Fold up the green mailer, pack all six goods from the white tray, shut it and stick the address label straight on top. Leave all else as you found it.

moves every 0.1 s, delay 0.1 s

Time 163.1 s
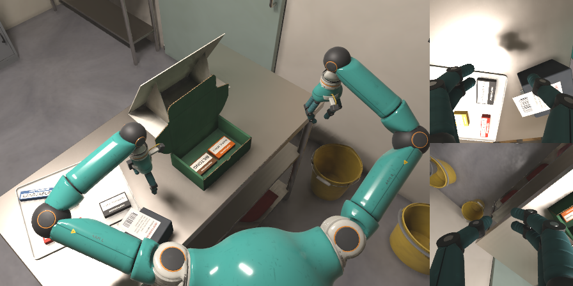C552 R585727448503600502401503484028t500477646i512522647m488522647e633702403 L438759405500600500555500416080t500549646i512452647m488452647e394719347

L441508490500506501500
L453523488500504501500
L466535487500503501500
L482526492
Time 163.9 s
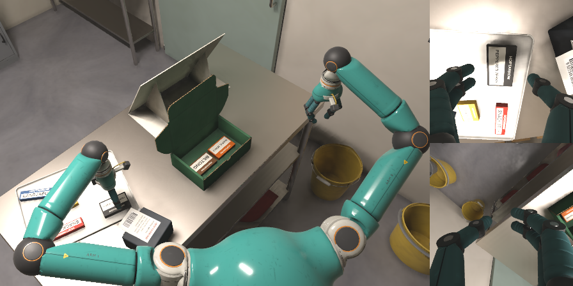C552 R585727448503600502401503484028t500477646i512522647m488522647e633701403 L416771399500600500549500413080t500549646i512452647m488452647e393718328

L497535499t500495500i500502500m500502500
L497536498t500499500
L499527499t500497500
L500514500t500494500i500505500m500505500
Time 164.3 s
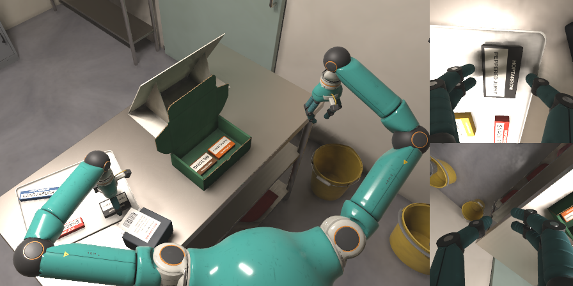C552 R585727448503600502401504484028t500477646i512522647m488522647e633701403 L415784399500600500549500413076t500546646i512453647m488453647e392719328

Lt500501500i500500499m500500499
L500500500i500499500m500499500
Lt500497500i500504500m500503500
Lt500496500m500505500
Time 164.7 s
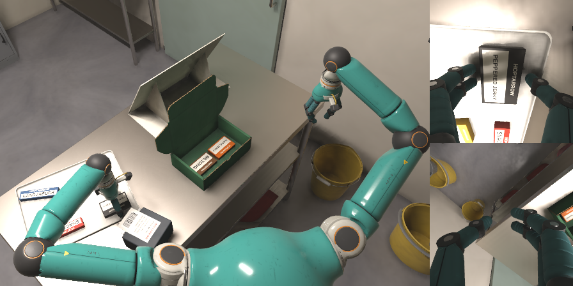C552 R585727448503600502401504484028t500477646i512522647m488522647e633701403 L415785399500600500549500413074t500546646i512455647m488454647e392719328

Lm500505500
Lt500496500i500505500m500505500
Lt500495500i500505500m500505500
Li500505500m500505500
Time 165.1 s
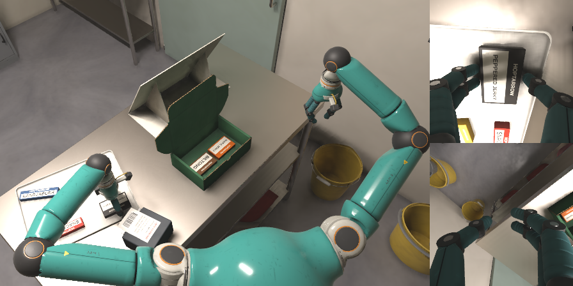C552 R585727448503600502401504484028t500477646i512522647m488522647e633701403 L415785399500600500549500413061t500540646i512461647m488461647e392719328

Lt500495500i500505500m500505500
Lt500499500i500505500m500505500
Lt500497500i500502500m500502500
Lt500491498i500506499m500506499
Lt500484496i500510498m500509498
Lt500483496i500512498m500511498
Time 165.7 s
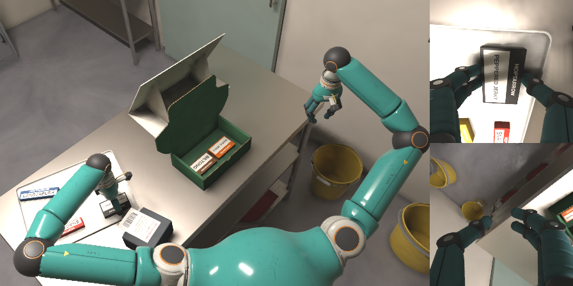C552 R585727448503600502401504484028t500477646i512522647m488522647e633701403 L415785399500600500549500413055t500536645i512464647m488464647e392719328

Lt500483497i500513498m500513498
Lt500484497
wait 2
L500475500
L502450501
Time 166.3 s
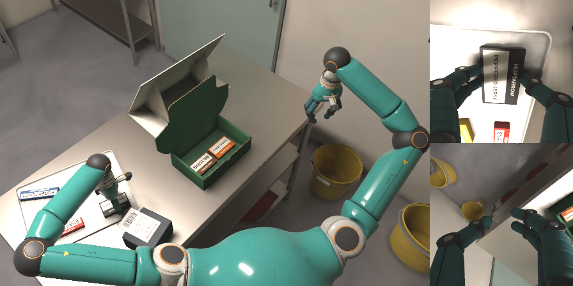C552 R585727448503600502401504484028t500477646i512522647m488522647e633701403 L415785399500600500549500413054t500536645i512464647m488464647e392719328

L513444503500498500500
L526453506500496500500
L541469510500495500500
L553485513499493499500e504502543
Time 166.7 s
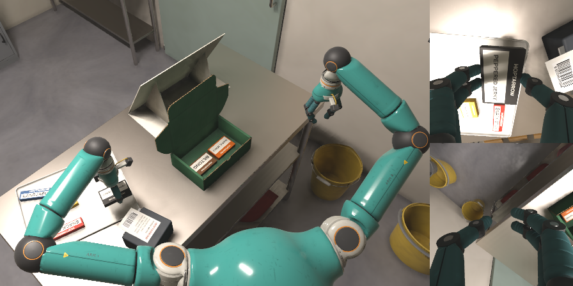C552 R585727448503600502401504484028t500477646i512522647m488522647e633701403 L422763401499600501552501415054t500536645i512464647m488464647e393719336

L559493514499492499500
L559493515500492500500
L559494516500492499500
L558495519500492499500
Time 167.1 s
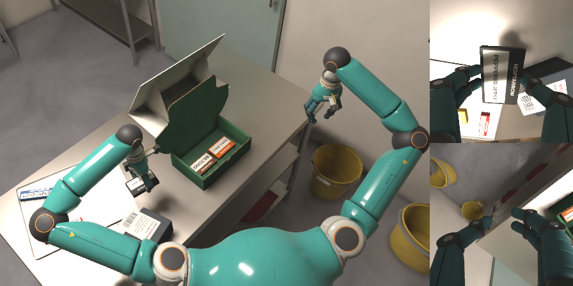C552 R585727448503600502401504484028t500477646i512522647m488522647e633702403 L447759407499600500561501421054t500536645i512464647m488464647e398719358

L555496525499493499500
L550498532500495499500e534496551
L546501539500497500500
L542502543500498500500
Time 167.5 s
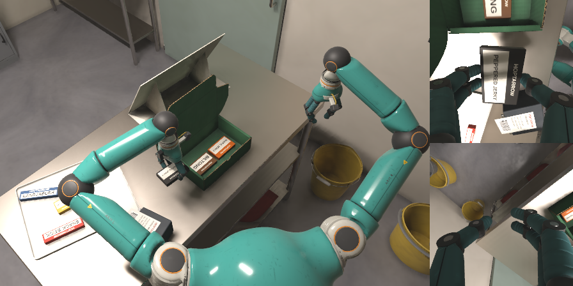C552 R585727448503600502401504484028t500477646i512522647m488522647e633701403 L470757419500600500568500427054t500536645i512464647m488464647e413718382

L539503546500498499500
L538503547501497499500
L538504547
L538504547501498500500
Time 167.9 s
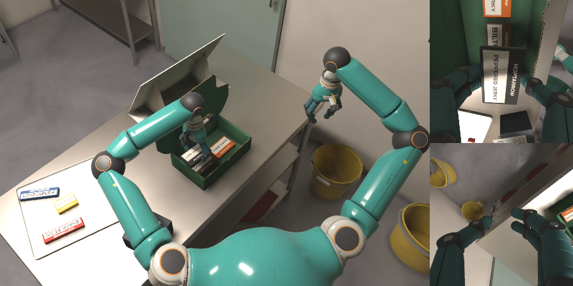C552 R585727448503600502401504484028t500477646i512522647m488522647e633701403 L488759439500600499571499429054t500536645i512464647m488464647e433719398

L537504547501498500500
L536508545501498500500
L526520533
L514533520502499500500e518512507
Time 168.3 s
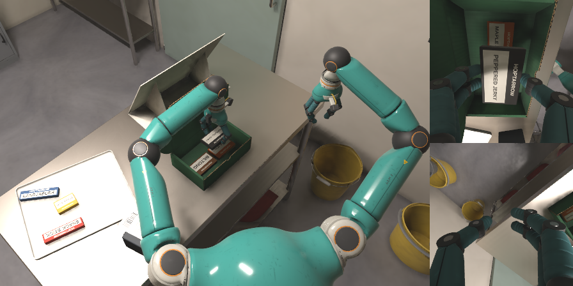C552 R585727448503600502401504484028t500477646i512522647m488522647e633701403 L504762458500600498573499431054t500536645i512464647m488464647e455722407

L504541510
L500540504
L500525500
L500508500
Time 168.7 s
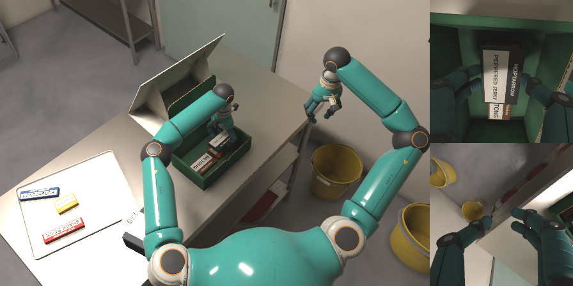C552 R585727448503600502401504484028t500477646i512522647m488522647e633701403 L506778462500600500573500432054t500536645i512464647m488464647e455729408

hold
hold
L499506500
L500511500t500488498i500510498m500510498
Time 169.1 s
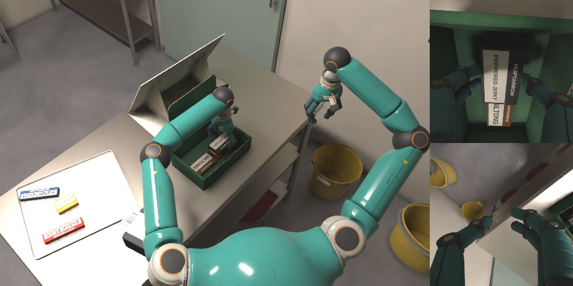C552 R585727448503600502401504484028t500477646i512522647m488522647e633701403 L506779462500600500573500432054t500536645i512464647m488464647e455729408

L500508500t500496500i500503500m500503500
Lt500501500i500499500m500499500
Lt500502500i500498500m500498500
Lt500503500i500497500m500497500
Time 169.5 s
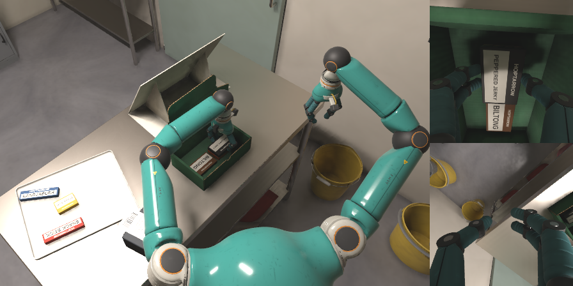C552 R585727448503600502401504484028t500477646i512522647m488522647e634701403 L506781462500600500573500432057t500537646i512463647m488463647e455730408

Lt500503500i500496500m500496500
hold
Lt500502500i500498500m500498500
hold
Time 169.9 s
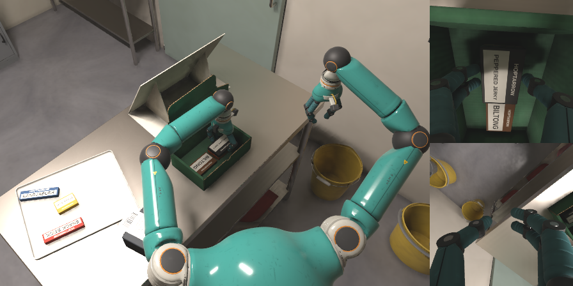C552 R585727448503600502401504484028t500477646i512522647m488522647e634701403 L506781462500600500573500432064t500541646i512459647m488459647e455730408

hold
L500474498
L498450494t500496500i500504500m500504500
L493444486500502500500t500497500i500502500m500502500
L484455477500504500500t500492499i500506499m500506499e478476489
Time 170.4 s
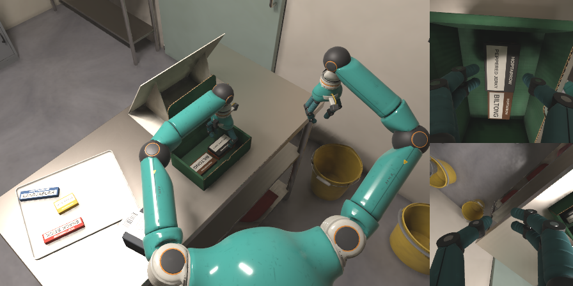C552 R585727448503600502401503484028t500477646i512522647m488522647e634701403 L506768460500600500573500432062t500540646i512461647m488461647e454722406

L473473466500506500500t500498500i500502500m500501500e459486484
L464492457499507500500t500493499i500506499m500506499e448495480
L460501453499508500500t500501500i500501500m500501500
L460503453499508500500
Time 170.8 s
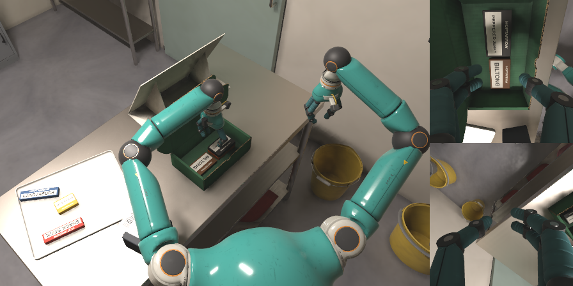C552 R585727448503600502401503484028t500477646i512522647m488522647e633701403 L493758444500600501567501425052t500534645i512465646m488465646e433719398

L461503453499508500500
L460503453499509500500
L458503454499509500500
L456504457498508500500
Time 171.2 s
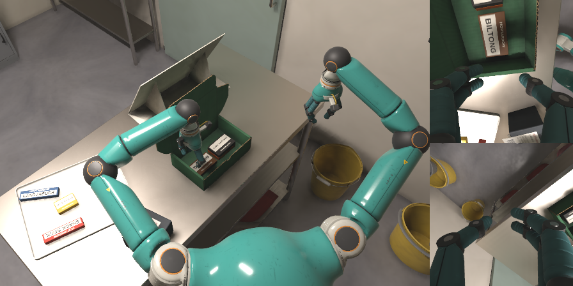C552 R585727448503600502401503484028t500477646i512522647m488522647e634701403 L476759424500600501556501417054t500536645i512465646m488465646e412720382

L452504465498508500500
L446505475499508500500e467501447
L441506486500507500500e474498447
L439506494500506501500
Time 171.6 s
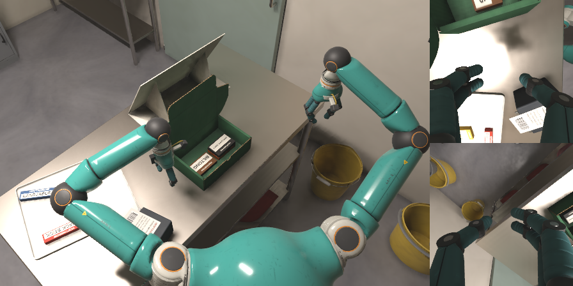C552 R585727448503600502401503484028t500477646i512522647m488522647e633702403 L454761410500600501547500411054t500536645i512465646m488465646e398721359

L438505499499505501500
L439505501499505501500
L438506500500506501500
L438506500500506501500
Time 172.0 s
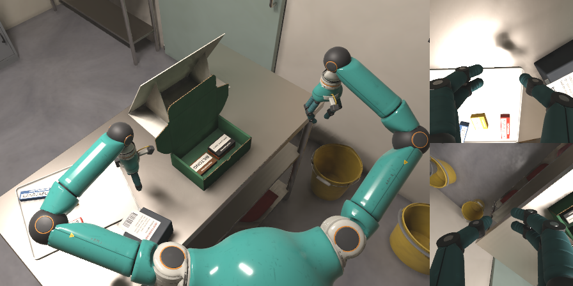C552 R585727448503600502401503484028t500477646i512522647m488522647e634701403 L427763410500600500539500408054t500536645i512465646m488465646e393721343

L437505500500506501500
L439505500500506501500
L439506500501506501500
L439506500501506501500
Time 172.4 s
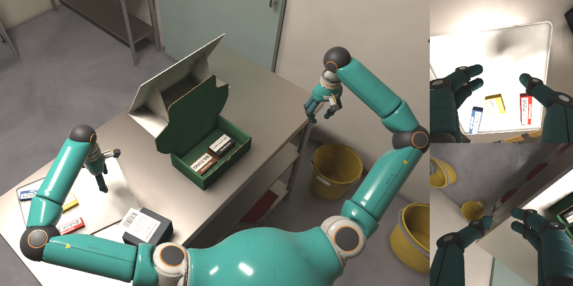C552 R585727448503600502401503484028t500477646i512522647m488522647e634701403 L401766410501600500531499405054t500536645i512465646m488465646e392721336

L438506500500506501500
L438505500500505501500
L439505501500505501500
L440506501500506502500e501507521
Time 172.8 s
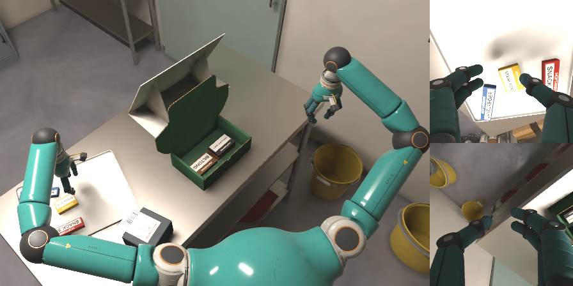C552 R585727448503600502401503484028t500477646i512522647m488522647e634701403 L374768410501600500523500403054t500536645i512465646m488465646e392723340

L445506501500506502500e503505525
L451504501500505501500
L463503501500504501500
L482502501
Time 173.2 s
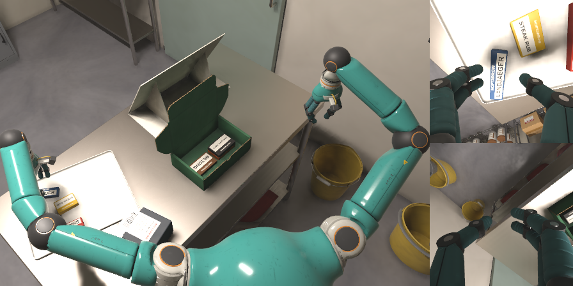C552 R585727448503600502401504484028t500477646i512522647m488522647e633701403 L351770409501600500516500401054t500536645i512465646m488465646e394726352

L496500501
hold
hold
L500500501
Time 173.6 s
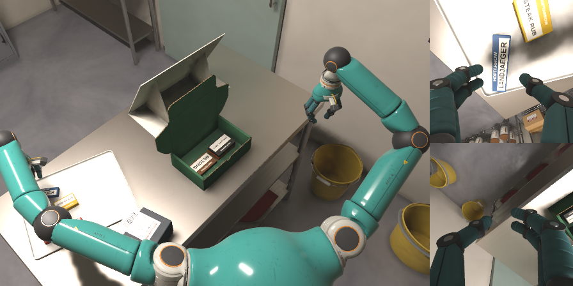C552 R585727448503600502401504484028t500477646i512522647m488522647e633701403 L348771410500600500515500401054t500536645i512465646m488465646e394726352

L500502501
L499516501
L499532501
L499535501
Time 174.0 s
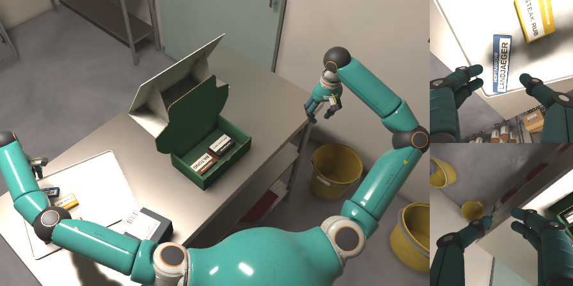C552 R585727448503600502401503484028t500477646i512522647m488522647e633701403 L348775410500600500515500401054t500536645i512465646m488465646e393728352

L499528501
L500515500
L501505500
hold
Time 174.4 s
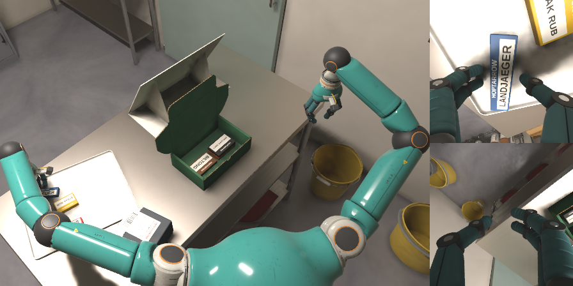C552 R585727448503600502401504484028t500477646i512522647m488522647e633701403 L348785410500600500515500401054t500536645i512465646m488465646e393731351

Lt500497500i500503500m500503500
Lt500495500i500505500m500504500
Lm500504500
Lt500495500i500505500m500504500
Lt500495500i500505500m500504500
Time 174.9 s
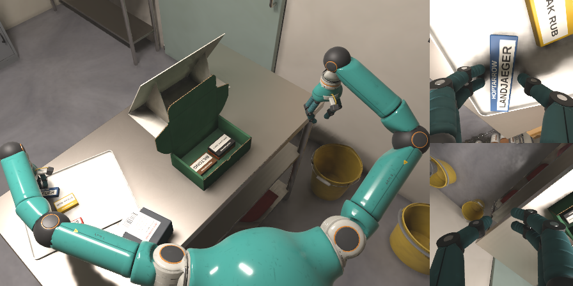C552 R585727448503600502401504484028t500477646i512522647m488522647e633701403 L348785410500600500515500401046t500532645i512469646m488468646e393731351

Lm500504500
Lt500495500i500504500m500504500
Lt500496500i500504500m500504500
Lt500496500i500504500m500504500
Lt500496500i500504500m500504500
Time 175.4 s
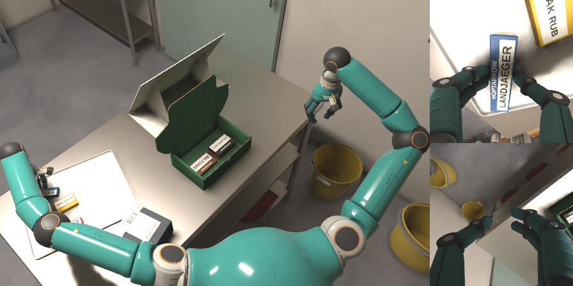C552 R585727448503600502401504484028t500477646i512522647m488522647e633701403 L348785410500600500515500401032t500525645i512476646m488475646e393731351

Lt500501500i500501500m500504500
Lt500501500i500499500m500504500
Lt500495498i500503499m500502499
Lt500488497i500508498m500505499
Lt500482494i500512496m500509497
Lt500485495i500512497m500510497
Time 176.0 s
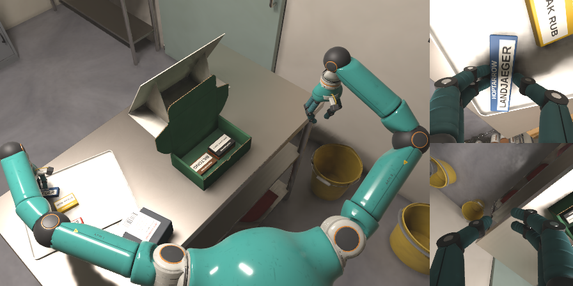C552 R585727448503600502401504484028t500477646i512522647m488522647e633701403 L348785410500600500515500401030t500523645i512476646m488476646e393731351

Lm500511497
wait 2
L507477500500501500500
L517456501500503500500
L535461501500506500500
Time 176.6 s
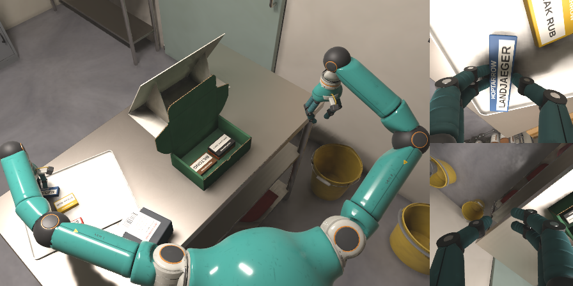C552 R585727448503600502401504484028t500477646i512522647m488522647e633701403 L350779410500600500513500401029t500522645i512477646m488477646e393727349

L550480501500510500500
L558490500500512500500
L562493500500512499500
L564493501500512499500
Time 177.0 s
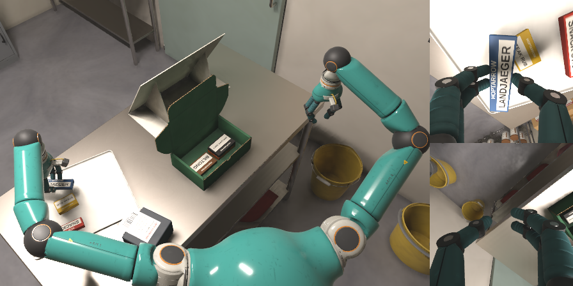C552 R585727448503600502401504484028t500477646i512522647m488522647e633701403 L371770410499600500499500400029t500522645i512477646m488477646e392723338

L564493501500512499500
L566493501500513498500
L565493501500513498500
L565493501499512499500e502498512
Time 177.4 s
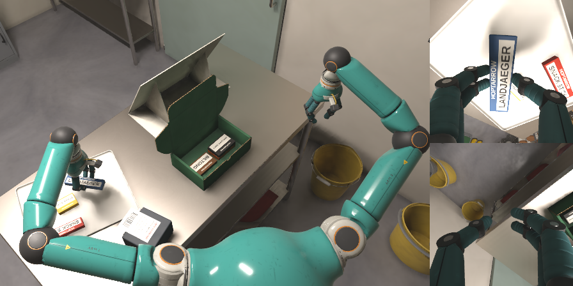C552 R585727448503600502401504484028t500477646i512522647m488522647e633701403 L399767410499600501480500402029t500522645i512477646m488477646e392721337

L565493501499512499500
L566492501500513499500
L565493501500513499500
L565493501499512499500
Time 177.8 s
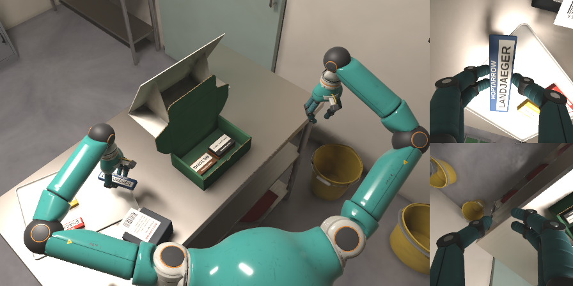C552 R585727448503600502401504484028t500477646i512522647m488522647e633702403 L427764410499600501462500407029t500522645i512477646m488477646e394721348

L564493501499512498500
L563493504500513499500e517499544
L563494508500513499500e523499549
L559496519500510499500e531501554
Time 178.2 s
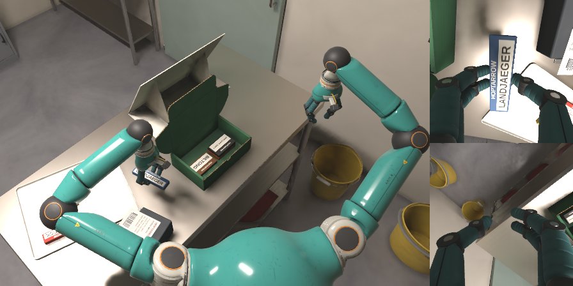C552 R585727448503600502401504484028t500477646i512522647m488522647e633701403 L454761412499600500445500416029t500522645i512477646m488477646e401722367

L554498531500506499500e537500553
L548499540500504499500e541494547
L543499546500504500500e543490540
L540501549500503500500
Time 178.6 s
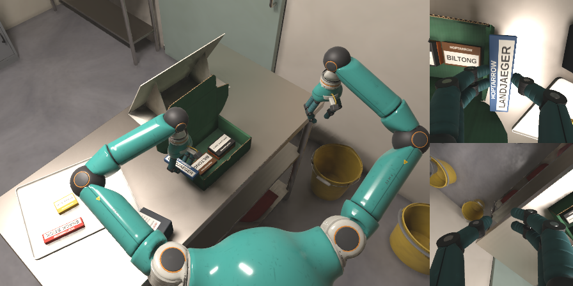C552 R585727448503600502401504484028t500477646i512522647m488522647e633701403 L477760426500600500438500422029t500522645i512477646m488477646e419720388

L539501550501503500500
L539501550501503500500
L539502550501503500500
L536508547501503500500
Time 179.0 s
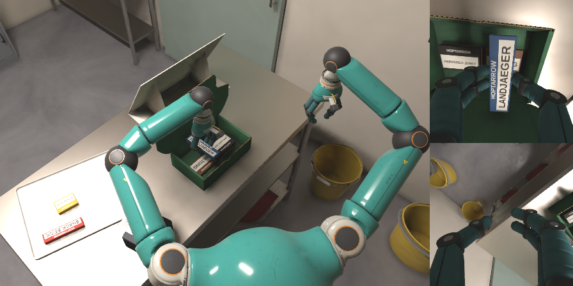C552 R585727448503600502401504484028t500477646i512522647m488522647e633701403 L494760447499600499434499425029t500522645i512477646m488477646e443720403

L532515542
L520527528502501499500
L507537512502501499500e505517505
L499530503e495512502
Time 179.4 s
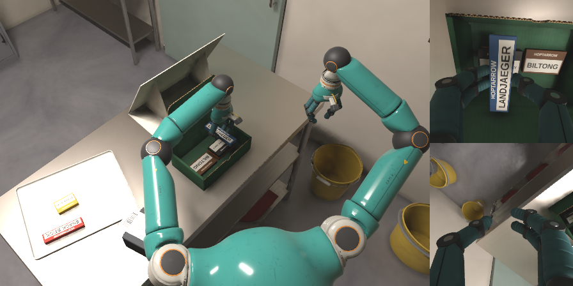C552 R585727448503600502401504484028t500477646i512522647m488522647e634701403 L506769462500600499432499427029t500522645i512477646m488477646e457726408

hold
L499502500
hold
hold
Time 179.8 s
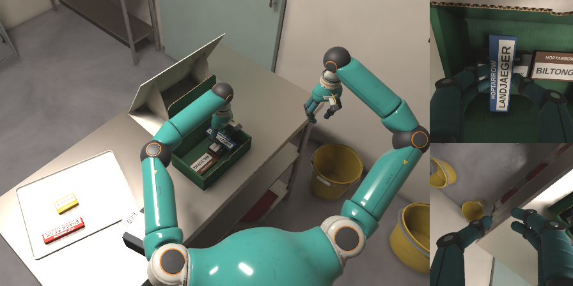C552 R585727448503600502401504484028t500477646i512522647m488522647e634701403 L506774462500600500432500427029t500522645i512477646m488477646e456727408

L500504500
L500509500t500489497i500511497m500510497
L500509500t500495499i500505499m500504499
Lt500501500i500499500m500499500
